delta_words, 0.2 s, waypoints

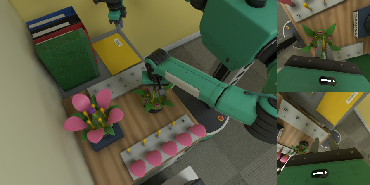R -100 629 738, 9 100 0, 16 -2 99, 34. L 64 705 411, 1 100 0, -100 1 0, 13. Base. Camera 1716, -1 87 50, 100 1 0

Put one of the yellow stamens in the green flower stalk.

R right 0 L right 1 down 4 tipaway 0 close 13
